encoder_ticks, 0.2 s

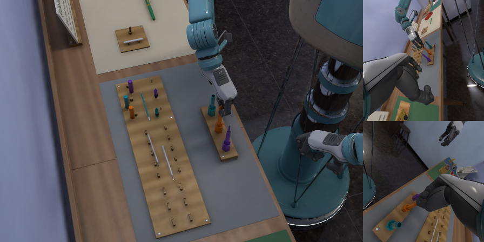R joints 22 48 -49 100 70 -48 -38, 374 -196 128, 0 -1 -100, 39 92 0, 0, tips 17 39 124, 20 44 123, 4 56 125. L joints 79 37 -108 91 -69 37 126, 421 99 206, 0 0 -100, 0 100 0, 29, tips 16 -17 107, 16 -77 108, 6 -44 75. Torso joints 496. Base. Camera 1018 160 1097, -45 -35 -82, -62 79 0
2302,2598,1492,3183,2840,1501,1613,0,17,39,124,20,44,123,4,56,125,2944,2469,822,3078,1261,2468,3484,29,16,-17,107,16,-77,108,6,-44,75,496,0,0,2048

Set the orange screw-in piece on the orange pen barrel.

2116,2514,1672,3288,2482,1465,2011,0,17,47,121,20,43,123,4,50,123,2945,2469,822,3079,1260,2469,3485,29,15,-16,107,16,-77,108,6,-44,74,495,0,0,2048
